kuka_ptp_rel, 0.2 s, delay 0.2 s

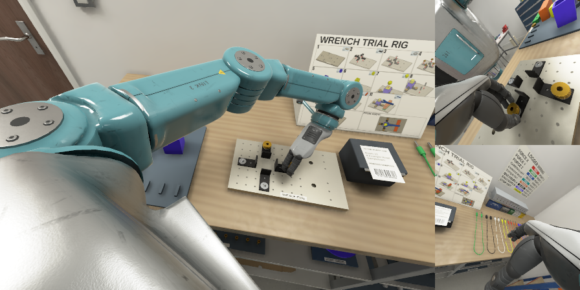R joints 145 50 -124 100 94 -65 46, 538 -280 344, 0 1 -100, 100 0 0, 96, tips 15 -12 123, 21 106 124, 4 106 125. L joints 87 14 -105 43 122 -103 -140, 480 168 42, -5 -1 -100, 98 19 -5, 24, tips 17 -25 124, 25 -65 125, 6 -64 125. Torso joints 345. Base. Head 50 50. Camera 106 58 517, 42 49 -76, 76 -65 0

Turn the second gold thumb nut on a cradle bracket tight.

R: PTP_REL {A1 -0.03, A2 0.06, A3 -0.02, A4 -0.03, A5 0.00, A6 0.04, A7 -0.08}
L: PTP_REL {A1 0.52, A2 10.53, A3 0.92, A4 13.63, A5 3.16, A6 16.33, A7 20.63}
L: GRIP(30.9)
L: SET_index({index_x 0.0, index_y 1.3, index_z 0.0})
